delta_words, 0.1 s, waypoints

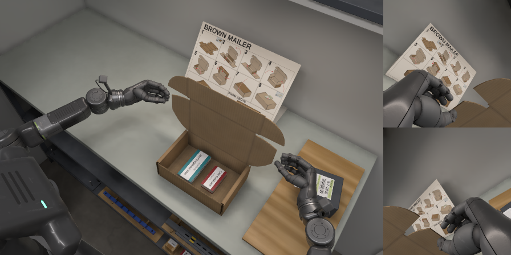R 270 776 478, -68 7 73, 73 -1 68, 16, tips 15 31 125, 21 62 126, 4 62 125, -12 63 122, -28 65 110. L -88 775 729, 92 7 -40, -40 1 -92, 15, tips 15 -32 125, 21 -62 125, 4 -63 125, -13 -63 121, -27 -65 110. Base. Camera 1832, 1 79 61, 100 -1 0

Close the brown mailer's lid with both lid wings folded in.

R left 16 down 2 away 26 cw 3 tipright 1 close 1t500500500i500499499m500500500r500500500l500501500 L right 29 down 2 near 7 cw 2 open 1t500500500i500500500m500500499l500500500 B499500500
